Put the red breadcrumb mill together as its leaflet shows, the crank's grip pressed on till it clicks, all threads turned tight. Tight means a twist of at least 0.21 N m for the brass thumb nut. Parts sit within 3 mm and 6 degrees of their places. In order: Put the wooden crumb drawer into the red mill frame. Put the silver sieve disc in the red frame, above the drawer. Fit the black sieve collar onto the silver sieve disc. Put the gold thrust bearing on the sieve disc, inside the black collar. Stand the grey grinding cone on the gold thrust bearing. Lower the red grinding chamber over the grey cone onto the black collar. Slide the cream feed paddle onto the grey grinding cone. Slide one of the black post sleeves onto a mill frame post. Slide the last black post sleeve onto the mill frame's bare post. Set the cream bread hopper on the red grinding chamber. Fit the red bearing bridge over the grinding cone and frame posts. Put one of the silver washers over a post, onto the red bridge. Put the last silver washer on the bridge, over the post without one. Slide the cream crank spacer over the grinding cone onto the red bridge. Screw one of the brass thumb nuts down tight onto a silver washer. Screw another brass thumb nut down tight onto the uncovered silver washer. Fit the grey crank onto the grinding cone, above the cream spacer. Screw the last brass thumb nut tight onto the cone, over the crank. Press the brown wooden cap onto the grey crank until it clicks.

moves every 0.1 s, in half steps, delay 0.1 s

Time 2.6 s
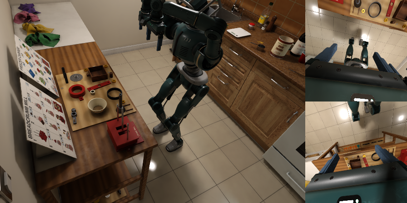C545 R501664573500600500548500412110e493623646 L513644502499600500453499588110e583604478

hold
B504501505
B513505518
B524511535
B535517551
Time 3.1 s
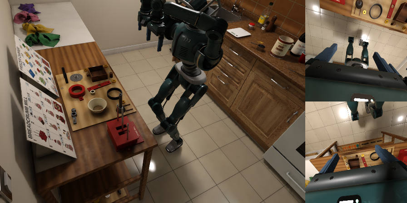C545 R499664568499600499551500414110e490623642 L513644498499600500450500587110e584604476

B543520562
B546522567
B545522565
B540520559
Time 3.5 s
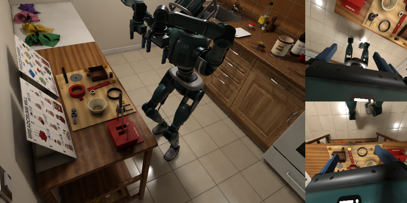C545 R490664534500600500565500424110e469623609 L517645468499600500435499576110e590604461

B533515549
B523510533
B511504515
hold
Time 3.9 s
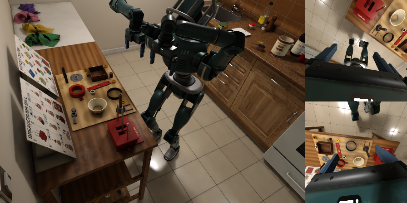C545 R488664509500600500575500434110e456623577 L523645447499600501426499567110e597604449

hold
hold
hold
hold
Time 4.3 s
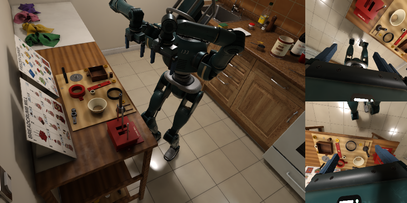C545 R488664510500600500575500433110e455623576 L523644449499600500426499567110e597604449

hold
hold
R496504502500508500500 L508500490500496500500
R490508504500520500500 L520500476500492500500
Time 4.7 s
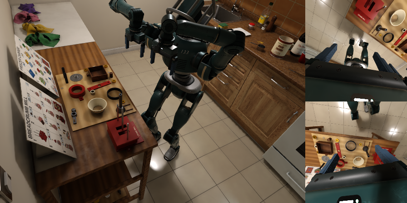C545 R488664510500600500574500433110e455623576 L523644448499600500426499567110e597604449

R480514508502538498500 L536500460500484500500
R472522510502552498500 L548500446500478500500
R466528512502564498500e498510528 L554500438500476500500e546524470
R464530514502572496500e498512532 L558500436500476500500e546524472
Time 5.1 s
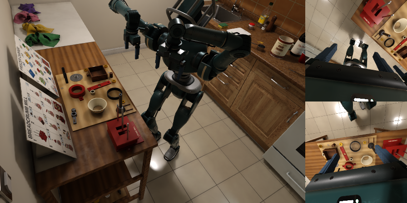C545 R483668512501600500550500413110e454625579 L531644439499600500418499557110e604605446

R462530516502576496500e496516532 L558500434500476500500e546520482
R460532516500578498490e496520532 L558500434500476500500e542518484
R460532514500578498500e496520534 L556500436500476500500e538528476
R460530514500576496500e496522532 L558500436498474498500e536530476
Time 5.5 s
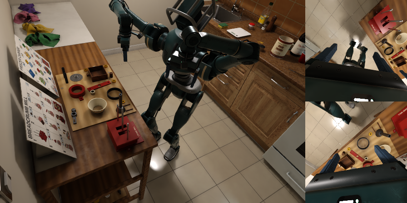C545 R475674515504600500495500400102e454628586 L544644424499600500409499541110e614610441

R460530514500576496500e498524532 L558500434498474498500e532524484
R460532514498576498490e498524532 L558500434500476500500e530518492
R460532514498576498500e496530530 L556500434500476500500
R460530514498576498500e492540528 L558500434500474500500
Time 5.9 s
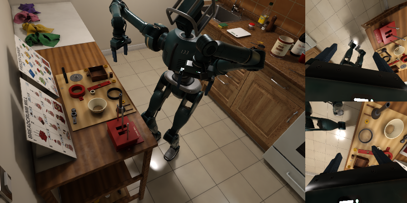C545 R466681518506600496442500419090e453633593 L556644410499600500403499523110e621616437

R458532512498578498500 L558500436498474498500
R458532514496578498490 L556500436498476498500
R458530514496576500500e498538528 L556500436500476500500
R460530514498576500500e498536524 L552500442500478500500e506520486
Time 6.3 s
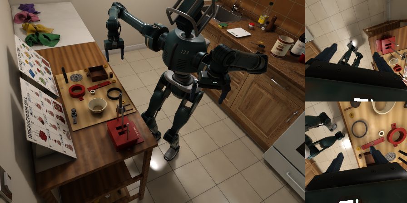C545 R457688521504599490407500464080e452641600 L568644396499600500400499504110e625619436

R458532514498578500500 L540500454500482500500
R456532514496578502490 L526502470500488500500
R456532514496576502500 L512500486
R458532516496576502500
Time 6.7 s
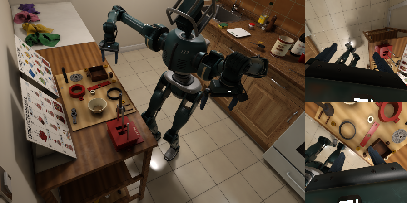C545 R448695523497599487402500520070e452649604 L576644387499600500400499493110e626622434

R458532516498576504500 L500500500498500498500
R456530516498578504490e498528508 L500500500
R456530516496578504500
R456532518498576504500
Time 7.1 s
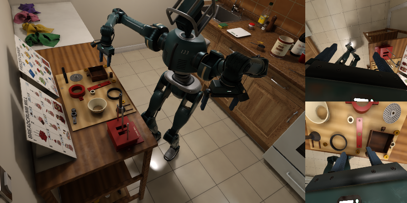C545 R439701527489599489429500570060e452654607 L576644387499600499400499493110e626622434

R458530518498576504500
R458530518498576506490
R458532518500578506500
R458532518500578506500
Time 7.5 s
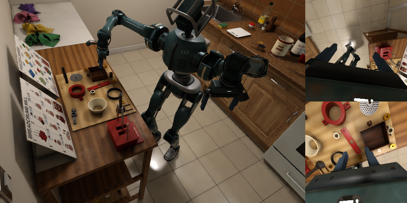C545 R429708530481598496478500598050e452657607 L576644387499600499400499493110e626622434

R460530518500576506500
R460530520500576504490
R460530520502576504500
R462530520502576504500
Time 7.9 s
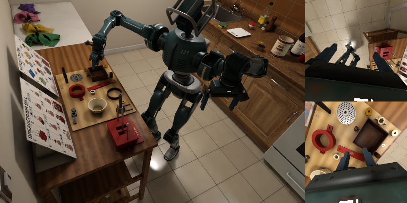C545 R420715535480598508535500594040e450657604 L576644387499600499400499493110e626622434

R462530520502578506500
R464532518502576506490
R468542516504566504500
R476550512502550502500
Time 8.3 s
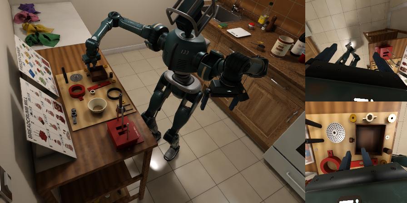C545 R412722538485597520580500560030e447657598 L576644387499600499400499493110e626622434

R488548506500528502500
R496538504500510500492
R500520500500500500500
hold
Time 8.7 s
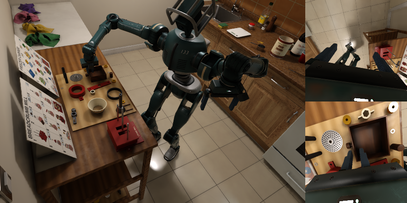C545 R410731540489597523590499544022e445659593 L576644387499600499400499493110e626622434

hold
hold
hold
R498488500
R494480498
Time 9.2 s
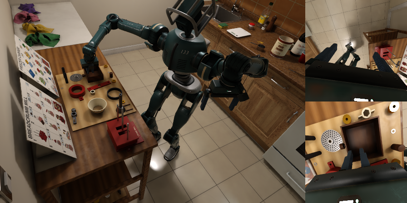C545 R410731540488597523589500545022e445659593 L576644387499600499400499493110e626622434

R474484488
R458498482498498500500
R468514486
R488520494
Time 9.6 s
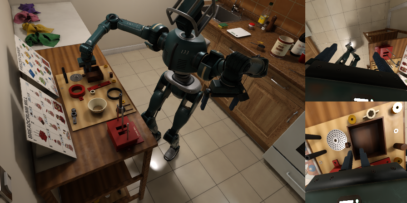C545 R405729537488597522589500546022e445658590 L576644387499600499400499493110e626622434

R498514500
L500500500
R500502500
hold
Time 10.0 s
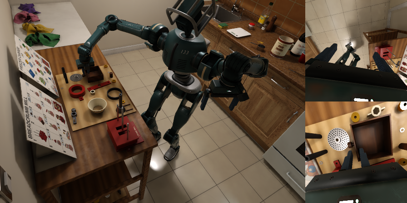C545 R403731537488597522589500546022e444659589 L576644387499600499400499493110e626622434

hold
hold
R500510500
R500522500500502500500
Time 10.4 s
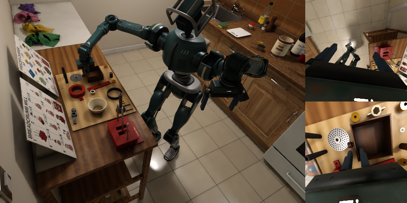C545 R403732537488597522589500546022e444659589 L576644387499600499400499493110e626622434

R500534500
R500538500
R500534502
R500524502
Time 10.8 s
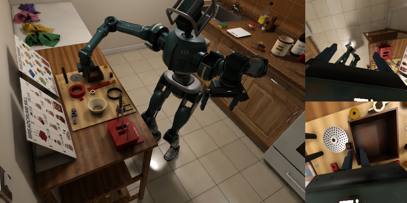C545 R403739537489597522589500545022e443661587 L576644387499600499400499493110e626622434

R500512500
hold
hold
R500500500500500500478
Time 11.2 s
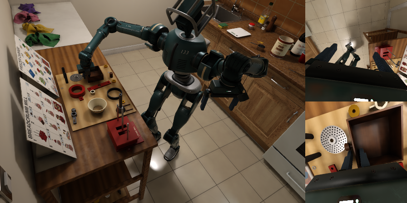C545 R403741537488597522589500545022e443662586 L576644387499600499400499493110e626622434

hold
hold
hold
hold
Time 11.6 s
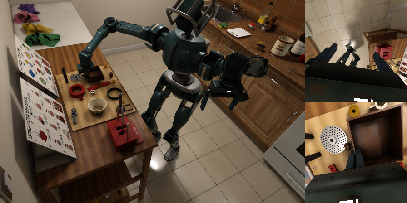C545 R403741537488597522589500545004e443662586 L576644387499600499400499493110e626622434

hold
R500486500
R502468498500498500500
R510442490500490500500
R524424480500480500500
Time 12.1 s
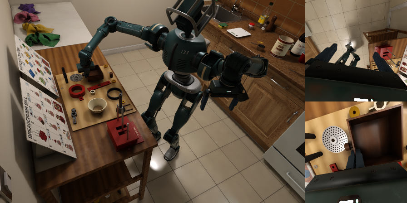C545 R403738537488597522589501546003e444661587 L576644387500600499400499493110e626622434

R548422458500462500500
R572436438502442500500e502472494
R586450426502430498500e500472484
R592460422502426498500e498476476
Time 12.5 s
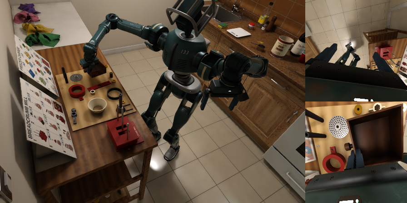C545 R413723528482597518573501569003e445656589 L576644387500600499400499493110e626622434

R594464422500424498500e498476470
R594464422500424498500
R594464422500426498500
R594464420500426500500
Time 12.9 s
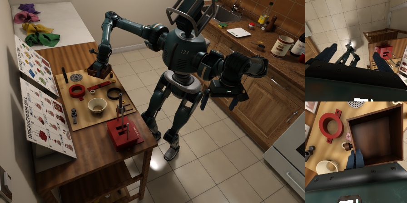C545 R433714512475597506525500597003e444651583 L576644387500600499400499493110e626622434

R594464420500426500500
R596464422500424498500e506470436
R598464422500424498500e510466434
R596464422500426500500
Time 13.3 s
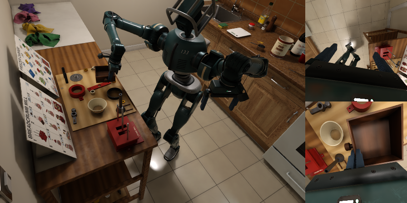C545 R454707495475597492469500595003e444645570 L576644387500600499400500493110e626622434

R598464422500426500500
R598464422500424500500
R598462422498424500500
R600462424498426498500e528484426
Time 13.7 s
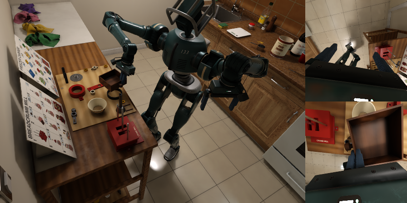C545 R475699479483597481423499564003e448640554 L576644387500600499400499493110e626622434

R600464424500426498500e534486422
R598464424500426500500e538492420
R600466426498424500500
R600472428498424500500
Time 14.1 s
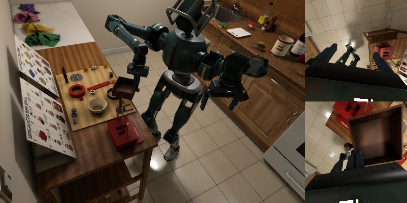C545 R497691463496597475401499513003e455638537 L576644387500600499400499493110e626622434

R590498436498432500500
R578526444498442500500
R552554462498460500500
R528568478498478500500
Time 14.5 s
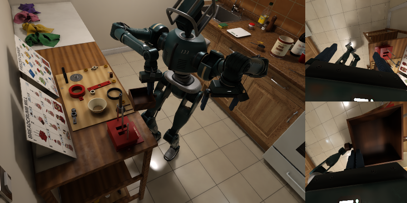C545 R517690449509597476407500463003e465641521 L576644387499600499400499493110e626622434

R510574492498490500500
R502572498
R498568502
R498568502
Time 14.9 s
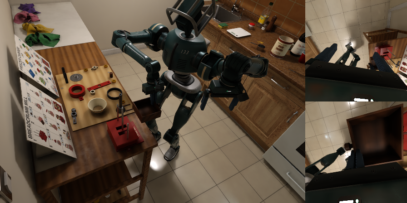C545 R520705446512596476412499453003e466650516 L576644387499600499400499493110e626622434

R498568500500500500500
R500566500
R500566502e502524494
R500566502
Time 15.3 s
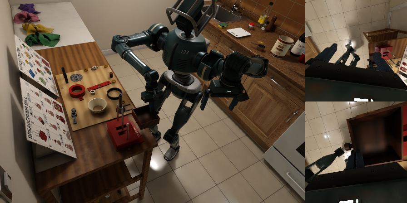C545 R520720446512596476412500453003e465657515 L576644387499600499400499493110e626622434

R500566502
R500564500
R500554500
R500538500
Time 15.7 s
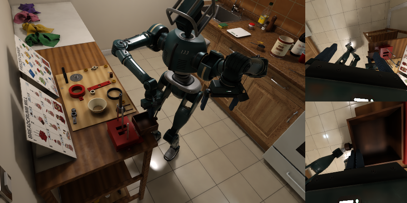C545 R520734446512596476412500453003e466664514 L576644387499600499400499493110e626623434

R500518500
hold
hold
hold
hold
